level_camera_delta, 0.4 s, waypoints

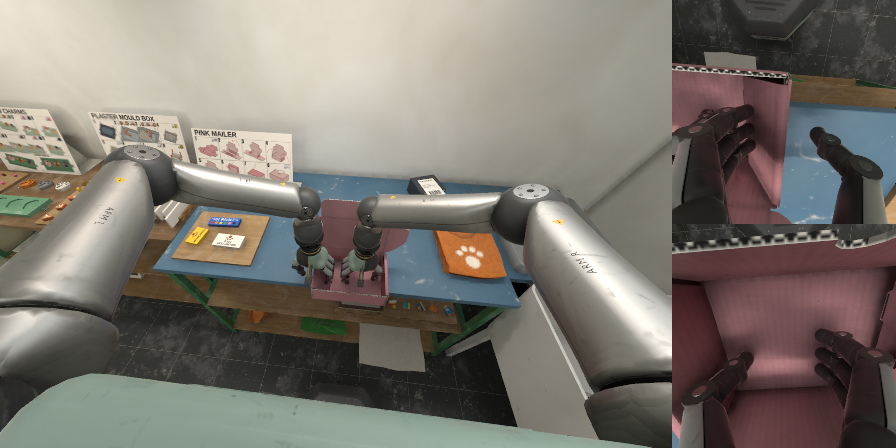R 83 698 372, 0 100 1, -100 0 10, 71, tips 0 -45 145, 23 43 146, 0 44 146, -23 44 146. L -70 667 365, 0 100 0, -99 0 11, 64, tips 0 40 145, 23 -42 147, 0 -42 147, -23 -41 147. Base. Head 6 49. Camera 1538, 0 75 66, 100 0 0

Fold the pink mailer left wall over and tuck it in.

R502511499500500501499t500500501i500501500m500500500r500501500 L496516501508500497493t500493500i500501499m500502500r500500500 B500500500 E501500
